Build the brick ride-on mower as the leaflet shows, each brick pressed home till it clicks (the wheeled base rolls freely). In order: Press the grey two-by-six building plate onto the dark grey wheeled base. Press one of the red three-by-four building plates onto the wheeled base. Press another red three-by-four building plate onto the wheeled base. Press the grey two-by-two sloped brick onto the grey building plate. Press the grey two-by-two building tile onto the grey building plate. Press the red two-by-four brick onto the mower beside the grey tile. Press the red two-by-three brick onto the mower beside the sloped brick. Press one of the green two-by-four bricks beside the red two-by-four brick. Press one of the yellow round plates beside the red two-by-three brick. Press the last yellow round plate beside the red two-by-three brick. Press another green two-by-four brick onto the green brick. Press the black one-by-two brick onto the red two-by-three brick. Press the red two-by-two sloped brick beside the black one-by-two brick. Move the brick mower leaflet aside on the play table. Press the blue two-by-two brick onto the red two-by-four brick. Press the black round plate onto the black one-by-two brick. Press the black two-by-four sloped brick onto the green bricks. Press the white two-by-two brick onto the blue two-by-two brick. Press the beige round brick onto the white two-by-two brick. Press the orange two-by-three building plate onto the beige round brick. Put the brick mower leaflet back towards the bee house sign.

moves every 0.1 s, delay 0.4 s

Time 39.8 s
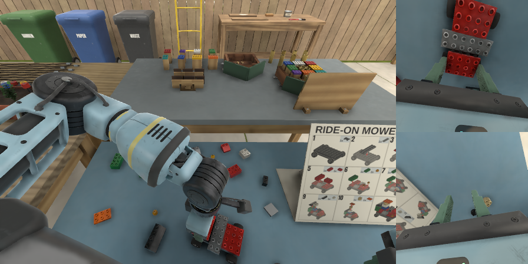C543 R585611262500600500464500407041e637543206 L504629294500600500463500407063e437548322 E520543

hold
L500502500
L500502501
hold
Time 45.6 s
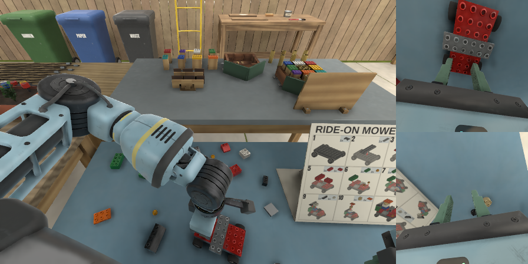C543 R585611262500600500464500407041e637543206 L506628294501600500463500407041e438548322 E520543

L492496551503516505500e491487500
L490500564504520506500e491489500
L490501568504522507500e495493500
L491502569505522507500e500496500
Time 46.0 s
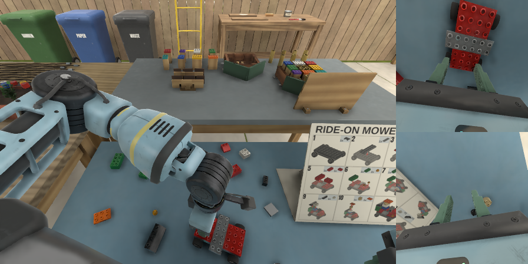C543 R585611262500600500464500407041e637543207 L505624299499600501458500409054e436545322 E520543

L491502569506522506500e503498500
L491501570507522505500e503499500
L491501570507522504500e504501500
L492502568508521504500e506504500
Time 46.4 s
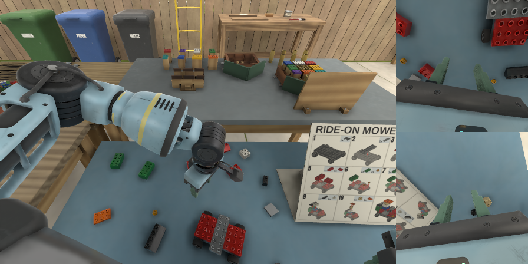C543 R585611262500600500464500407041e638543206 L501625327490599508432499427054e434542322 E520543

L494503561508520503500e507506500
L496507542505514502500
L498510521503507501500
L500509507
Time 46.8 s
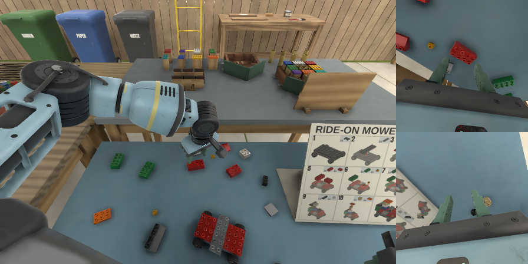C543 R585611262500600500464500407041e638543206 L497625358488597521412500452054e436543322 E520543

hold
hold
hold
L503508498
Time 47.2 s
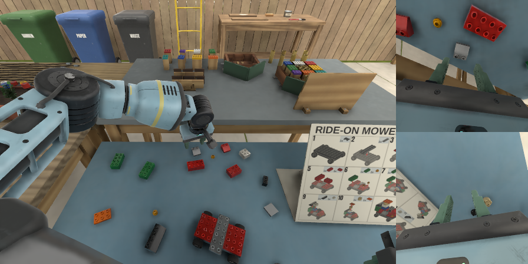C543 R585611262500600500464500407041e638543207 L495629369489596527407500464054e438546322 E520543

L506516497501501500500
L505519497
L502516499
L501510499
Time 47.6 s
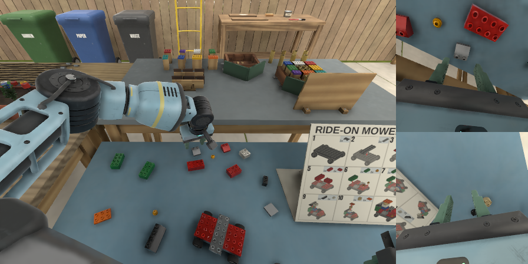C543 R585611263500600500464500407041e638543207 L496631369489596527407500464054e439547322 E520543

hold
L500500500
hold
L500500500500500500460
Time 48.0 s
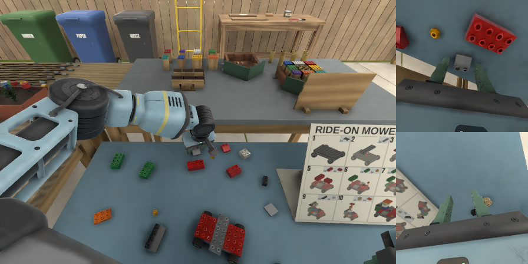C543 R585611263500600500464500407041e638543207 L497637368489595528406500465054e441551321 E520543

L500500500500500500460
L500500500500500500460
L500500500500500500467
L500499500
L500491500
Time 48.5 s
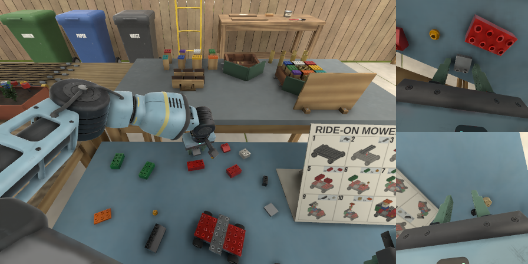C543 R585611263500600500464500407041e638543207 L497637368489595528406500465031e441551321 E520543

L500481499
L501469492500502500500e490477501
L503461482499504500500e489471501
L506467465499508500500
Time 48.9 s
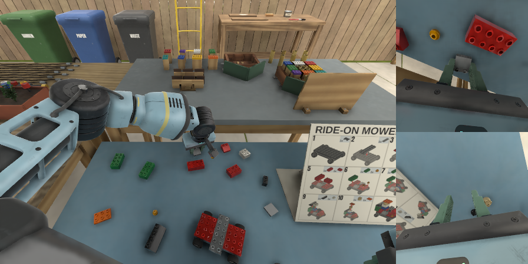C543 R585611263500600500464500407041e637543206 L497635368489595528406500465031e440550321 E520543

L509479450500512500500
L509491441500515501500
L510498438499516501500e498490499
L511501436499516500500
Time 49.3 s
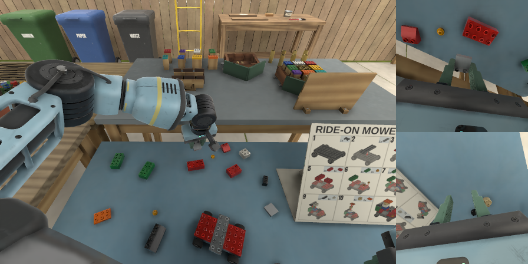C543 R585611263500600500464500407041e638543206 L499621360492595529404501471031e435540322 E520543

L512501436500516500500
L511501436500515500500
R500500500 L511501436499515500500e520498500
L511501436499516500500e528499498
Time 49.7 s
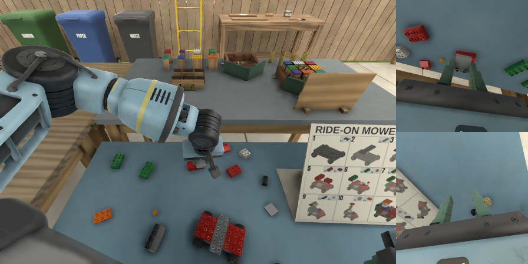C543 R585611263500600500464500407041e638543207 L503619334498595530400500494031e433535321 E520543

L511501436500516501500e533500498
L511502440500515500500
L508507446499513500500
L506511465499509500500
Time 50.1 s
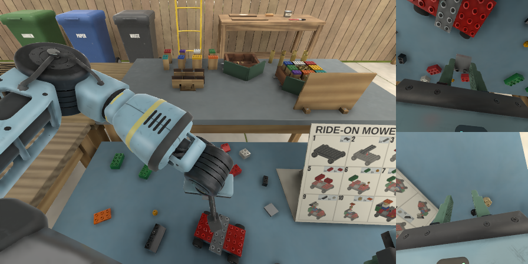C543 R585611262500600500464500407041e638543207 L508619306505595529402500518031e442535321 E520543

L503515485
L501511497
L500504500500500500500
hold
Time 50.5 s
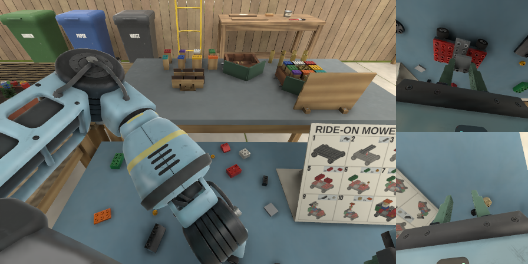C543 R585611263500600500464500407041e637543207 L512621284511595528407500536031e456538319 E520543

hold
L499501499
L499503498
L499504499
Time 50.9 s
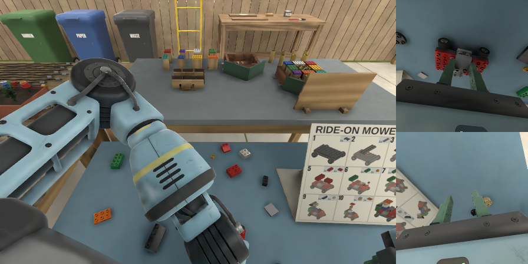C543 R585611262500600500464500407041e637543207 L512624283511596528407500537031e458541319 E520543

L500503500
L500503500
L500503500
L500503501
